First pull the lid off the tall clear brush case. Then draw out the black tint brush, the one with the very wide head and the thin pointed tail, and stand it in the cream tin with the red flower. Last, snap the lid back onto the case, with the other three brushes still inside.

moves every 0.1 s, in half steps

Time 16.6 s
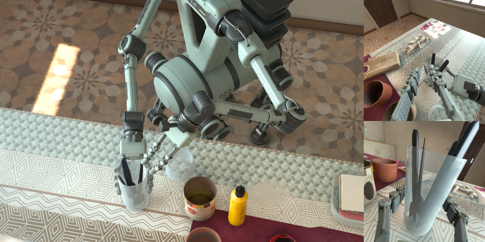C557 R454917466503518402400500496083e446917611 L469878467437566459437487576026e576884511

L476530481
L470538478
L470536478
L474530483
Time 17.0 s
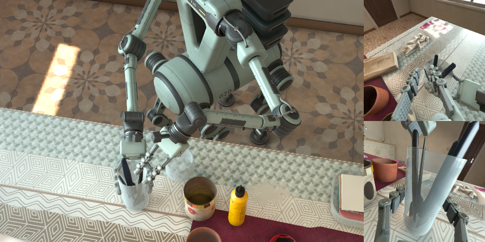C557 R454917466504518402400500496083e446917611 L463886462437567460437487576026e572887510

L480526489
L489514494
L497504497
hold
L500498500500500500474
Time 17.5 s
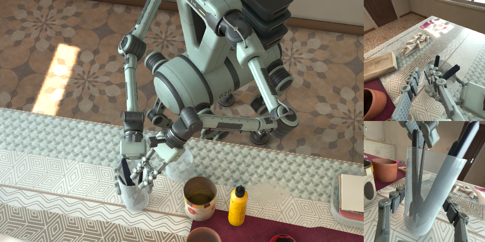C557 R454917466504518402400500496083e446917611 L461888461437567459437487576026e570888509

hold
L500500500
hold
hold
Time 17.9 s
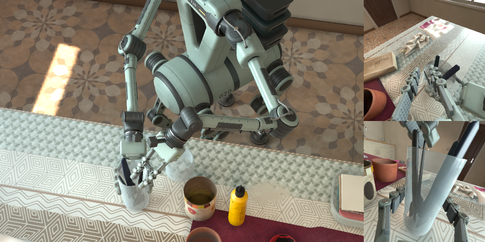C557 R454917466504518402400500496083e446917611 L461888461437567459437487576023e570888509

hold
hold
hold
hold
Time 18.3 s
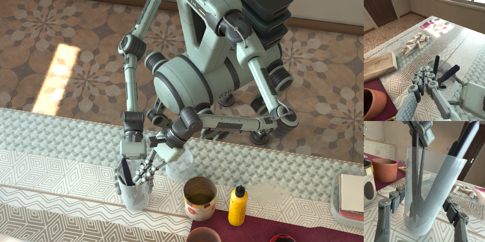C557 R454917466504518402400500496083e446917611 L461888461437567459437487576002e570888509

hold
L500482500
L500464500
L500448500
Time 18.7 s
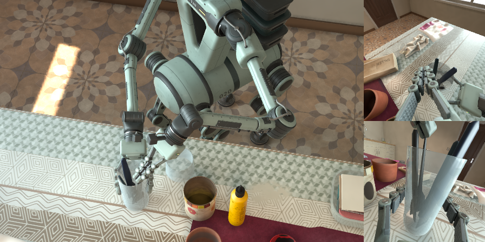C557 R454917466504518402400500496083e446917611 L461883461437567460437487576002e568888509

L500436500
L500420500
L500404500
L498398501
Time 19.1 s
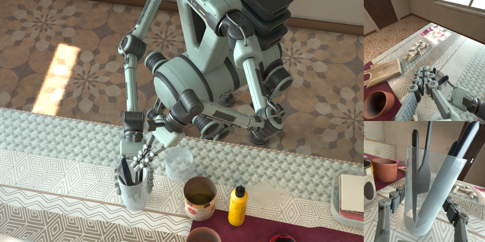C557 R454917466503518402400500496083e446917611 L461864461437567460437487577002e557885506

L498400501
L500402500
L500408500
L499428498
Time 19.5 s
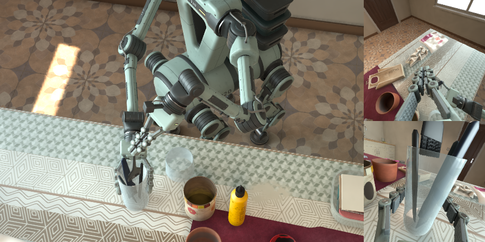C557 R454917466503518402400500496083e446917611 L461843461437567460437487577002e544874505

L499450498
L500474500
L500492500
hold
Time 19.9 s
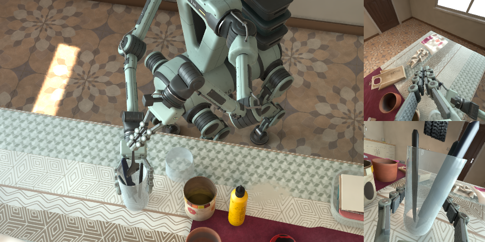C557 R454917466504518402400500496083e446917611 L461838461437567459437487576002e540869506

hold
L514500501500492500500
L530500501500484500500
L547500502500478500500
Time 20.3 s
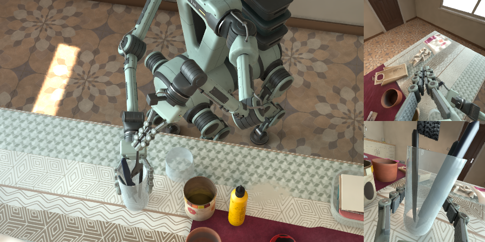C557 R454917466504518402400500496083e446917611 L465838461441566454431487571002e542870506

L559502502500472500500
L568502502500468500500
L571504502502466499500
L571506502502464499500
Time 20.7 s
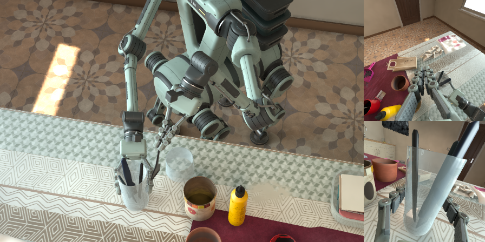C557 R454917466504518402400500496083e446917611 L480839462454566441415487552002e551871506

L571508502500464500500e545498506
L572512501500466500500e549494508
L572516501502466499500e543500507
L571520502503464500500e538506507
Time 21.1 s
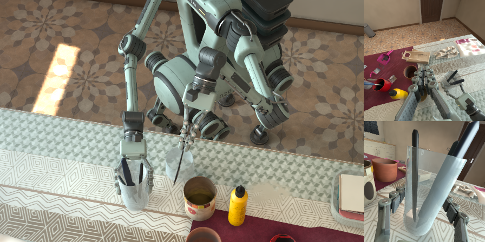C557 R454917466504518402400500496083e446917611 L496842462471566430405487527002e561871507

L571524502502464499500e547500512
L569530504502466499500e561492519
L564534503500470500500e561492521
L541540502502480499500e548508516
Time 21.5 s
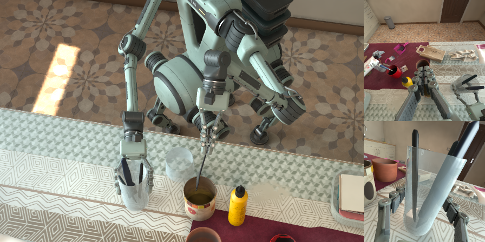C557 R454917466504518402400500496083e446917611 L511849463489566425401487503002e574871511

L517542501503492500500e530514511
L503526500
R500500500
L500500500
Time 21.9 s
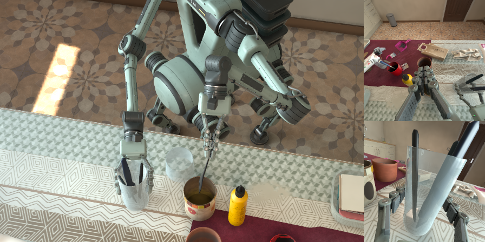C557 R454917466504518402400500496083e446917611 L512853463491567426401487501002e578873512

hold
L500502500
L503520500
L506544500
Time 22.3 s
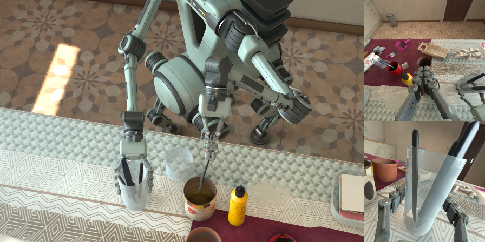C557 R454917466504518402400500496083e446917611 L512857463491566426401487501002e579874513

L507568499
L507584499
L510590499
L510586499
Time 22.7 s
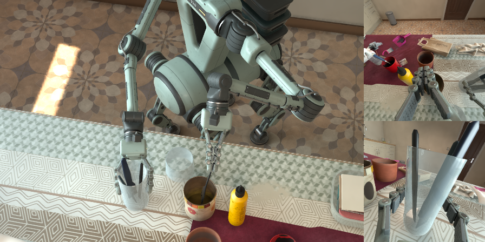C557 R454917466504518402400500496083e446917611 L514875462491566426401487501002e590879518

L508574501
L506558500
L504540502
L503528500
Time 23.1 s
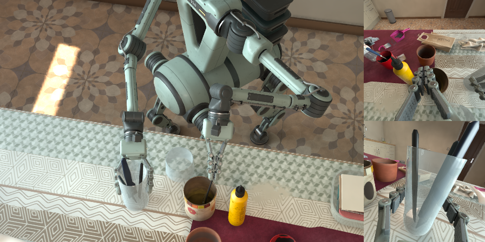C557 R454917466504518402400500496083e446917611 L515887463491566426401487501002e597881523

L503514500
L500504500
hold
hold
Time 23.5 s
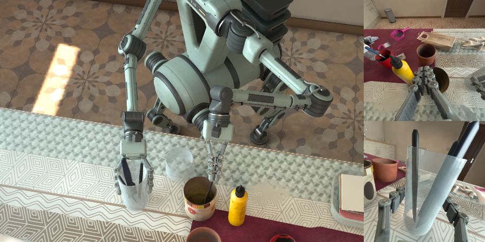C557 R454917466504518402400500496083e446917611 L516888463491567426401487501002e598881524

hold
hold
hold
L500500500500500500516
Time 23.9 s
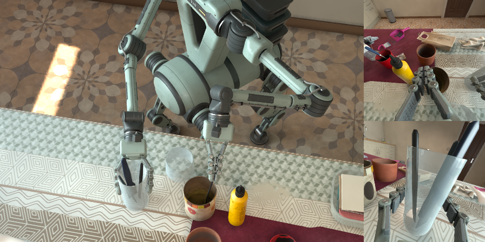C557 R454917466504518402400500496083e446917611 L516888463491567426401487501002e598881524

hold
hold
hold
hold
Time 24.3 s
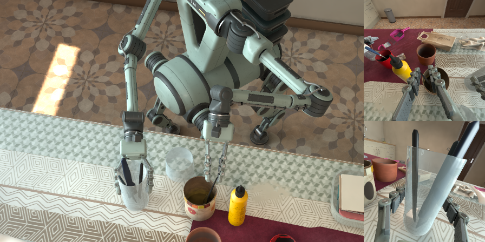C557 R454917466504518402400500496083e446917611 L515888463491567426401487501022e598881524

hold
hold
hold
hold
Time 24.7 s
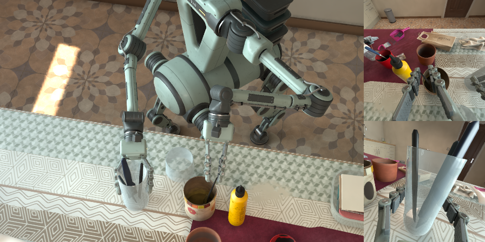C557 R454917466504518402400500496083e446917611 L515888463491567426401487501022e598881524

L500478503
L498456510500502500510
L484452527500512497500
L470462545499522496524
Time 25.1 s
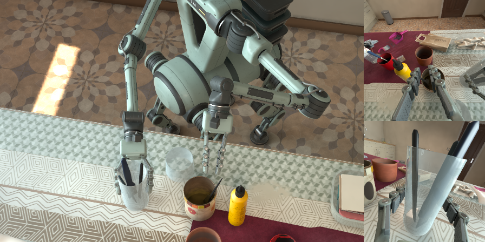C557 R454917466504518402400500496083e446917611 L513879467487567427401488507026e595880522

L457484558499530493500
L451508563499534493529
L450520562499536493500
L450522562499538493518
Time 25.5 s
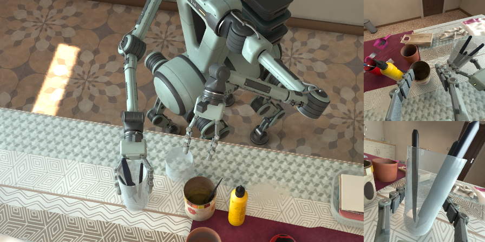C557 R454917466504518402400500496083e446917611 L503881481472567431406494533061e595880522

L450528562499538493500
L451536563499538493530
L453552559500534494500e507508505
Re496496501 L458570552500530494529e511510509
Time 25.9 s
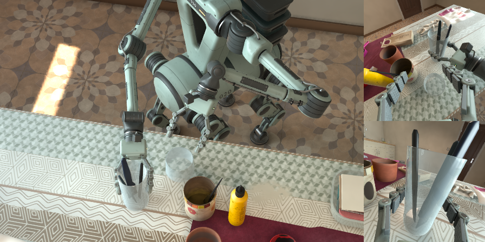C557 R454917466504518402400500496083e446918611 L492891494458568440418499557098e596881523

L473588533502520496500e522508516
L490592513502510499512e528502523
L500582503e524502519
L501558502e516500513
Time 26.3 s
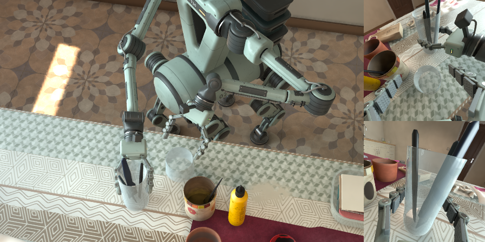C557 R454917466504518402400500496083e445917611 L490909497455569443422500563116e600882526

L503530500e510500505
Le503500503
L500500500
hold
hold
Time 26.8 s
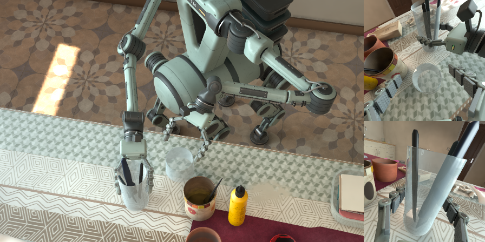C557 R454917466504518402400500496083e446917611 L490911497455569443422500563116e602882527

L500518500
L501536502
L501550502
L500558497
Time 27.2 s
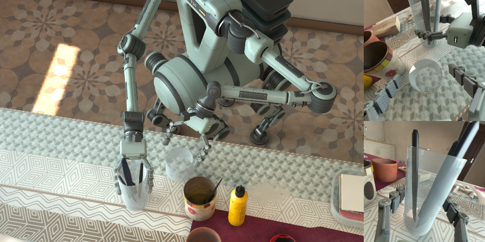C557 R454917466504518402400500496083e445917611 L490920497455569443422500563116e602881528

L496554493
L494546490
L492538491
L492532491
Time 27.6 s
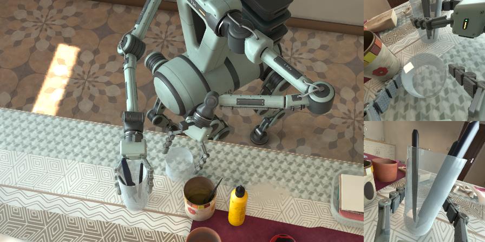C557 R454917466504518402400500496083e445917611 L488930495455569443422500562116e601881527

L495518494
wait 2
L500500500500500500460
L500500500500500500460
L500500500500500500460
hold
